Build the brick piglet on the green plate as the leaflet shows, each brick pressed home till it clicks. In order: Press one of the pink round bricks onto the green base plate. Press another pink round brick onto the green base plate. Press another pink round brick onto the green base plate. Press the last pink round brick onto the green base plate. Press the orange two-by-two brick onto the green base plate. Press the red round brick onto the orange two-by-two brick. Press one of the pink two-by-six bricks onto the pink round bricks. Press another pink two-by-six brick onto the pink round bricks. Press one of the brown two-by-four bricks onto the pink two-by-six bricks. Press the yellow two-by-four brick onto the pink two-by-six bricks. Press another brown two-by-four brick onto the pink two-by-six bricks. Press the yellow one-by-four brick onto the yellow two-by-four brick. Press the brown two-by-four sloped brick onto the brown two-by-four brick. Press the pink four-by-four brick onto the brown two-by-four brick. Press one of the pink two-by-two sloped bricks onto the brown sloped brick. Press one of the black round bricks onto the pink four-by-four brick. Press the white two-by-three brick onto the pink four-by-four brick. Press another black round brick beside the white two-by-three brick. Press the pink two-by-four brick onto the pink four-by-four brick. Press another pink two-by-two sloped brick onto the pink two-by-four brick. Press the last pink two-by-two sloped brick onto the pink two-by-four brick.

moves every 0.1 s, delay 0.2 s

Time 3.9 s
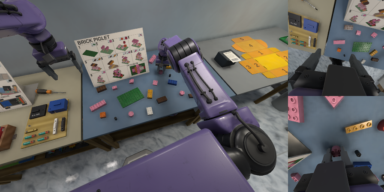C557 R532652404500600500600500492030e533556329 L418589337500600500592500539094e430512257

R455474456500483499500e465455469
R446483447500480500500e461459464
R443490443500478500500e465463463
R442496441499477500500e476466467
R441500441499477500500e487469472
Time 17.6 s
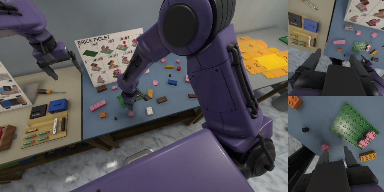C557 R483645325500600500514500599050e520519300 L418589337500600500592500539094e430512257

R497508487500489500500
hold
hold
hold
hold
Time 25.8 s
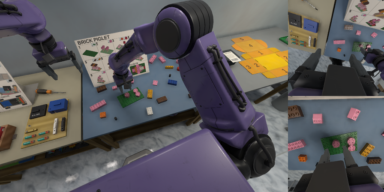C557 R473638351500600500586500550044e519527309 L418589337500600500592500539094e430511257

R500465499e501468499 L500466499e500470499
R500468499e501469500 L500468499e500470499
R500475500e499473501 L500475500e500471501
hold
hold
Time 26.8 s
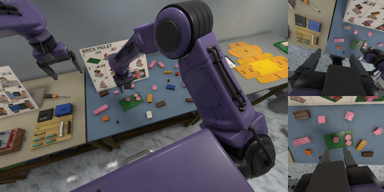C557 R472638351500600500586500550044e519527309 L418589337500600500592500539094e430512257

B500500499
B500500493
B500500484
B500500472
R502500501 L502500501 B500500462
L503500501 B500500451
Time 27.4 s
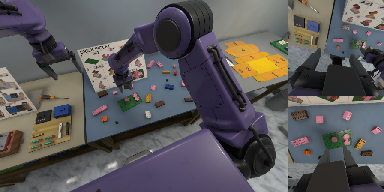C557 R473638351500600500586500550044e520527309 L418589337500600500592500539094e430512257

B500500442
R502500500 B500500434
B500500428
L501499500 B500500423
B500500418
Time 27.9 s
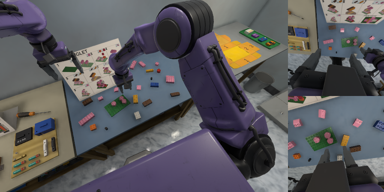C557 R473638351500600500586500550044e517527309 L418589337500600500592500539094e429512255

R501500500 B500500415
B500500412
L501500500 B500500412
B500500413
B500500416
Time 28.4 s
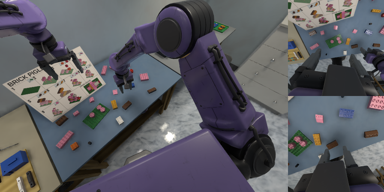C557 R473638351500600500586500550044e520527309 L418589337500600500592500539094e430512257

B500500420
B500500425
B500500431
B500500439
L499499499 B500500447
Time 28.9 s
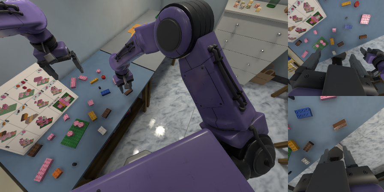C557 R473638351500600500586500550044e520527309 L418589337500600500592500539094e430512257

R499499499 B500500457
B500500467
B500500478
L498500499 B500500489
R498500499 L498500498 B506500497
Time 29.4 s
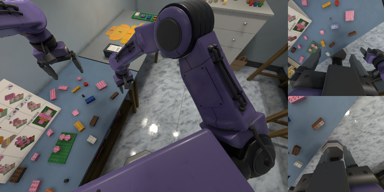C557 R473638351500600500586500550044e519527309 L418589337500600500592500539094e430512257

B519500501
B536500501
B549500501
R498504506 B555500500
B553500500
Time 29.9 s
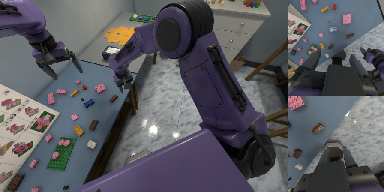C557 R472637352500600501586500550044e519527310 L418588337500600501592500539094e429511258

B542500500
B526500500
B510500502
B501500506
B498500514
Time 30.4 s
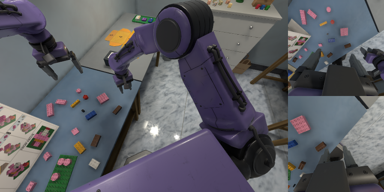C557 R473639350500600500586500550044e520527307 L418589336500600499592500539094e430511255

B499500523
R498501502500499500500 B500500532
L497502502 B500500539
R498500500 B500500546
B500500553
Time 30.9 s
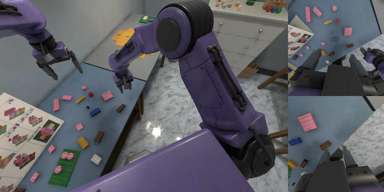C557 R473638351500600500586500551044e520527308 L418589336500600500592500539094e430511256

B500500560
R499500499 L499500499 B500500566
B500500572
B500500577
B500500581
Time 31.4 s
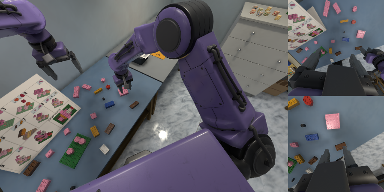C557 R472638351500600500586500551044e519527309 L417589336500600500592500539094e429511256

L499499498 B500500584
B500500587
B500500590
R499500500 B500500591
B500500591
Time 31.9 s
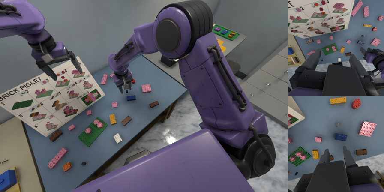C557 R472638351500600500586500551044e519527309 L417589336500600500592500539094e429511256

B500500591
B500500590
B500500589
B500500586
B500500583
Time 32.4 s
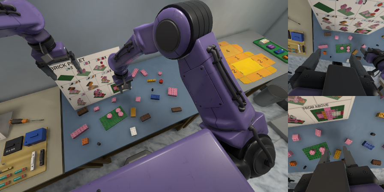C557 R472638351500600500586500551044e519528309 L417589336500600500592500539094e429511256

B500500578
B500500574
B500500568
R501500500 B500500562
L501500500 B500500556
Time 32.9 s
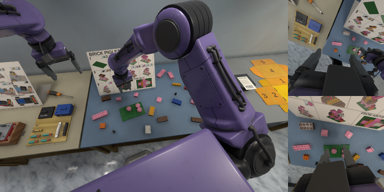C557 R472638351500600500586500551044e519528309 L417589336500600500592500539094e429511256

R502500500 L502500501 B500500549
B500500542
B500500534
B500500526
B500500517
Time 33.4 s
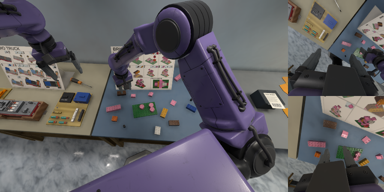C557 R472638351500600500586500551044e519527309 L417589337500600500592500539094e430511257

R502500501 L502500501 B500500509
hold
hold
hold
hold
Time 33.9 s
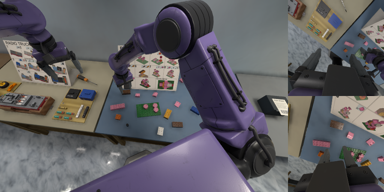C557 R472638351500600500586500551044e519527309 L418589337500600500592500539094e430511257

hold
R508498501500502500506
R519496502500504500500
R536496505500507500500
R551497507500509500500
R566500510500512500500
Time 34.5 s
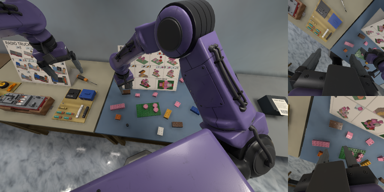C557 R475638351500600500587500549050e522525309 L418589337500600500592500539094e430512257

R577503511499514500500
R583506512499516500500
R586508512499516500500
R587509512500517499500
R587509512500517499500
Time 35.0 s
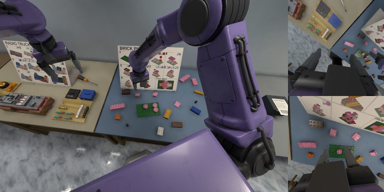C557 R500638356499600500594501534050e536520311 L418589337500600500592500539094e430512257

R587510511500517499500
R587511511500516500500
R587512511500516500500
R587513512500516500500
R587513512500517499500
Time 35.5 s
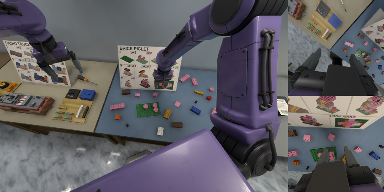C557 R533642360499600500599501513050e552519314 L418589337500600500592500539094e430512257

R587513512500517499500
R587514512500517499500
R587514512500516499500
R587515512500516499500e548522503
R588515512500516499500e547525502
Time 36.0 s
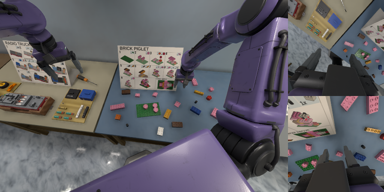C557 R565646365499600500600501492050e569524317 L418589337500600500592500539094e430512257

R587517511500516499500
R587517511500517499500
R586518511500517499500
R585519512501516499500
R577519511501515500500
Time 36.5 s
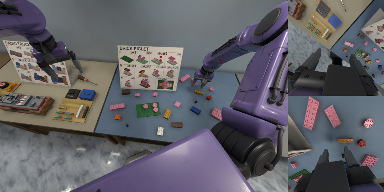C557 R597652370499600499596500471050e586534318 L418589337500600500592500539094e430511257

R567519509501512499500
R551516507501510500500
R535513505500507499500
R520508503
hold
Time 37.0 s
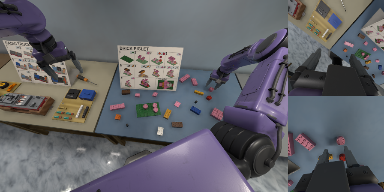C557 R623659373499600500589501455050e596549318 L418589337500600500592500539094e429511257

hold
hold
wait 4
R499500500
hold
hold
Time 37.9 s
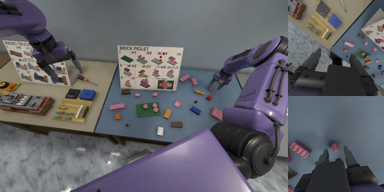C557 R627661374500600500588500453050e597551318 L418589337500600500592500539094e430511257

R499511502501498500500
R498522502501497500500
R499526502
R500522501
R500514500
R500506500
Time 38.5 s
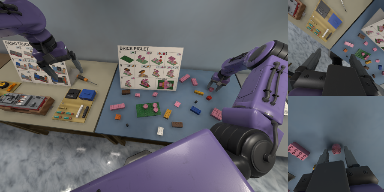C557 R626667375500600500589500455050e597556320 L418589337500600500592500539094e430511257

hold
R500500500
hold
hold
hold
hold
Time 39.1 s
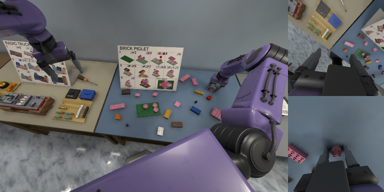C557 R626669375500600500589500455050e597557320 L418589337500600500592500539094e430511257

R500499500500500500460
R500499500500500500460
R500500500500500500460
R500500500500500500490
R500495500500500500490
R500485500500500500490
R492475497500499500500
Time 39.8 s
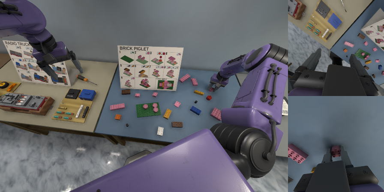C557 R627669375500600500589500455030e597557320 L418589337500600500592500539094e430511257

R479467493499497500500
R461467485499494500500
R441472477499492500500
R427480471499490500500
R418486467499489500500
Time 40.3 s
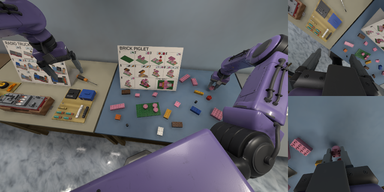C557 R620660373500600500591500458030e594544318 L418589337500600500592500539094e429512257

R414491466499488500500
R413494465500488501500
R412496465500488501500e457471498
R411497465500488501500e454475499
R411498465499488501500e449479499
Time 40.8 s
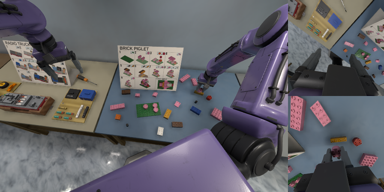C557 R590655361500600500596500471030e578528317 L418589337500600500592500539094e430511257

R411499465499487500500e445483499
R411500464499487500500e442487498
R411501464499487500500e439490496
R412502464499488501500e437494493
R412504465500488501500e436497490
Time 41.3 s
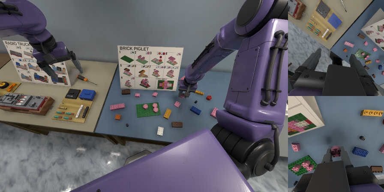C557 R557654349501600500599499487030e557521316 L418589337500600500592500539094e430511257

R412505465500488501500
R411507465500488501500
R416508466499488501500
R424510470499490501500
R439511476499492501500
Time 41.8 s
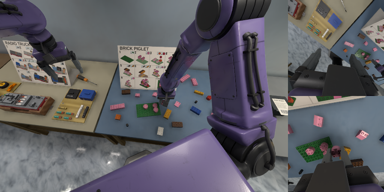C557 R522656335501600501600499504030e533521311 L418589337500600500592500539094e430512257

R455512483499494501500
R472510489
R485507494500498501500
R493504497
hold
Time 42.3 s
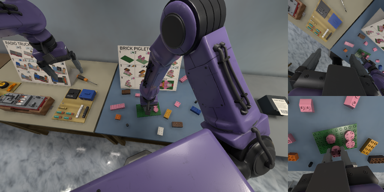C557 R506660328500600500599500512030e521525308 L418589337500600500592500539094e430512257

hold
hold
hold
R500501502
R499503503500501500500
R499507503
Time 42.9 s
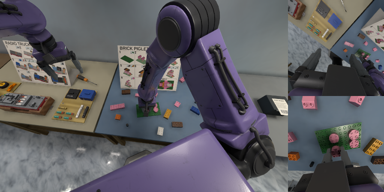C557 R504660328500600500599500512030e520525308 L418589337500600500592500539094e430511257

R499511502
R500514502
R500514503
R500513502
R500511502
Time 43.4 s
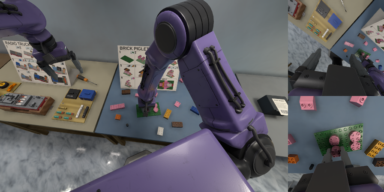C557 R504664329500600500599500511030e519529310 L418589337500600500592500539094e430511257

R500512500
R500513500
R500513500
R500513500
hold
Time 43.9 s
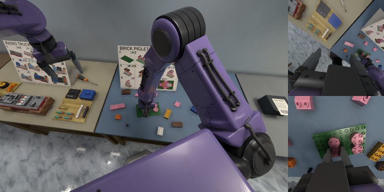C557 R504668330500600500599500511030e518532312 L418589337500600500592500539094e430512257

R500511500
R500507500
R500503500
R500502500
hold
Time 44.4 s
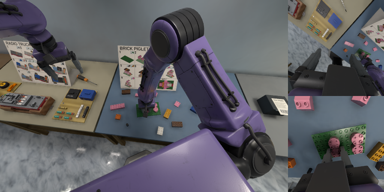C557 R504668330500600501599500511030e517532312 L418589337500600500592500539094e430512258

hold
hold
R500502500499500500520
hold
hold
R500500500
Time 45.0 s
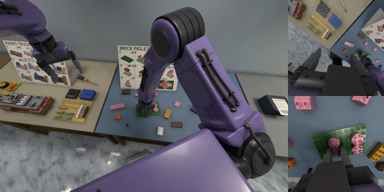C557 R504668329500600500599500511044e518532312 L418589337500600500592500539094e430511257

R500498499
R500490499
R498481499500498500500
R489474498500491500500
R478472495500482500500
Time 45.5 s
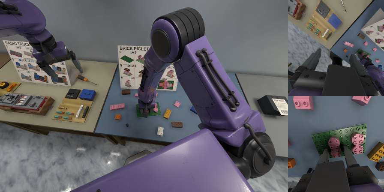C557 R504667329500600500599500511050e518530311 L418589337500600500592500539094e430511257

R466477492500472500500
R456483490500464500500
R449490488500459500500
R446494488500456500500
R445498487500455500500
